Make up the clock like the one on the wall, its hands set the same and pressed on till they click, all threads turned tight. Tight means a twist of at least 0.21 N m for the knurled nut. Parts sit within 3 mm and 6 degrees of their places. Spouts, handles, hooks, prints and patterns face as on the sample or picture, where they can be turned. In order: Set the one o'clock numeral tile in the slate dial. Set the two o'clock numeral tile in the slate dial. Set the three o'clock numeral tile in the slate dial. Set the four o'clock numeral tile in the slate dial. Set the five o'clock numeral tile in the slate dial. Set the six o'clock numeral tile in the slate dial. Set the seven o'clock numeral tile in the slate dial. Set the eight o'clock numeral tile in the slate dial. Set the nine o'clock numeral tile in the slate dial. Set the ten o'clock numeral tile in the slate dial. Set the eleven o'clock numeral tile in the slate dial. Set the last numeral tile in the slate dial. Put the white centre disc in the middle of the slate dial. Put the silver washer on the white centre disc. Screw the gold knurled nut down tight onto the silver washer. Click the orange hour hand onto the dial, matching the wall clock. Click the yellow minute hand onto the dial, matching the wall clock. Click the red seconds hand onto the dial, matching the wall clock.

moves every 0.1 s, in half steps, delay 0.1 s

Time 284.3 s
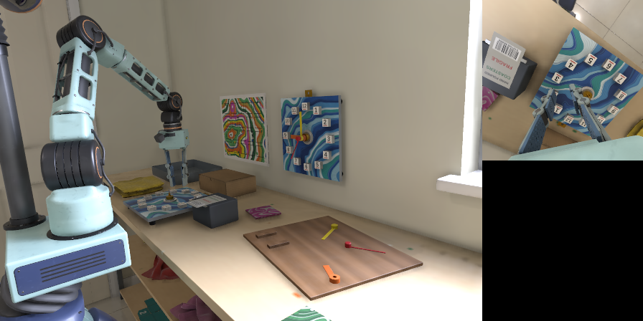C510 R440570545500600501401500513033e398456482

R581500398498486499500
R582500396498488499500
R582500396497488500500
R583500395497486500500
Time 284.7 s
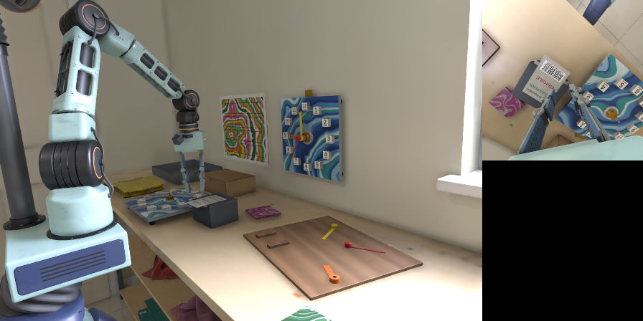C510 R458570522500600501400500503033e406449472

R582500396498486499500
R582500396498488499500
R582500396498488499500
R582500396498486499500
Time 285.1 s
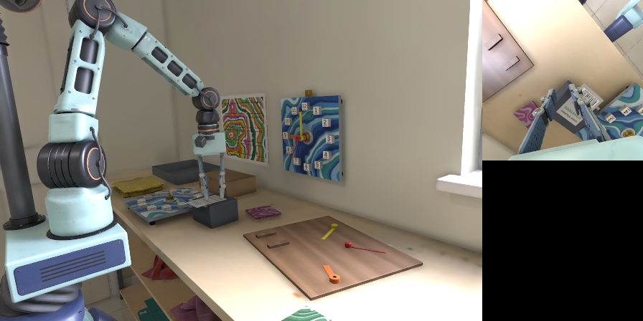C510 R476570500500600501400500493033e415447465

R583500395498486499500
R582500396497486500500
R582500399498486499500
R583500398498488499500
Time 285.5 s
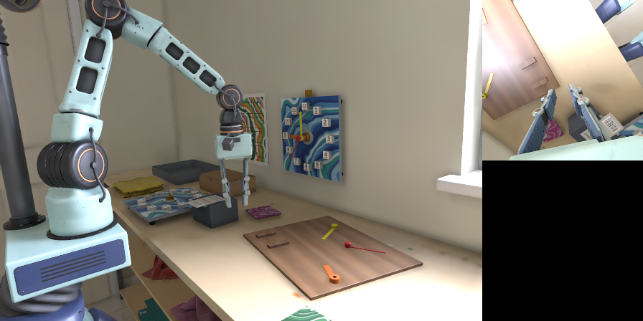C510 R494570477500600501402500482033e424447462

R582500396498488499500
R583500395498486499500
R582500396498486499500
R581502398498486499500
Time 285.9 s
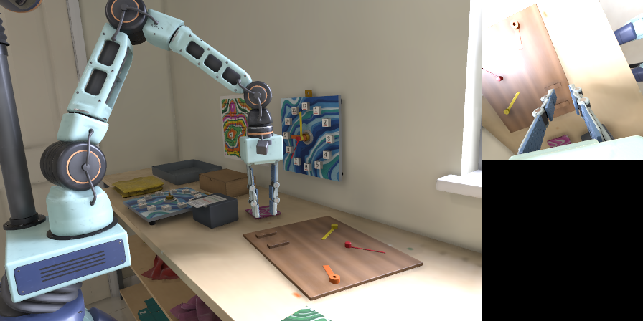C510 R513570454500600500404500473033e438451461

R581502398498488499500e575536484
R582504396498488499500e577542478
R582510396498488499500e581546468
R574524406501488498500e577548462
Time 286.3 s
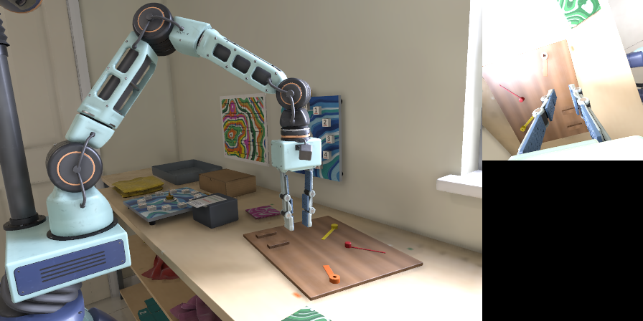C510 R531570432499600500407499464033e455459457

R560540423501492498500e569550463
R546552444500496497500
R527556467
R511548486498498499500
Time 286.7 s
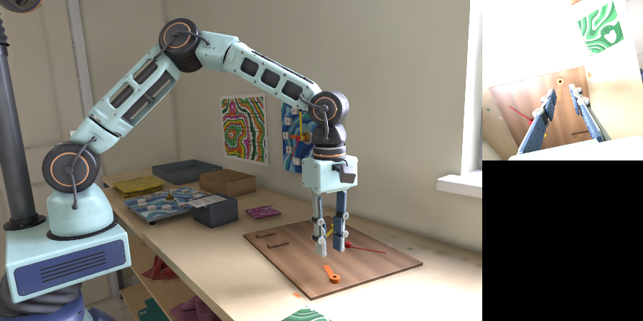C510 R543579417499600501409500459033e471470449

R504532498498498499500
R502516501
hold
hold
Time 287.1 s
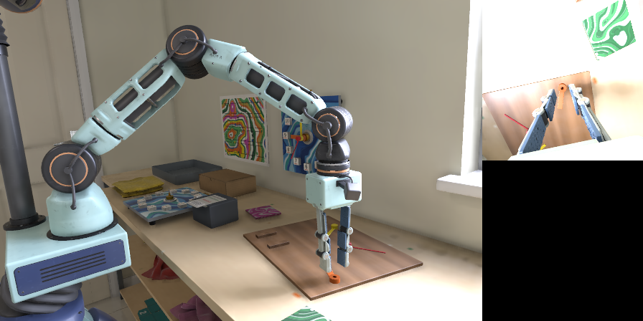C510 R544586416500600500409500458033e474474448

hold
R500500500
R500502500
R500512500
R502522501500498500500
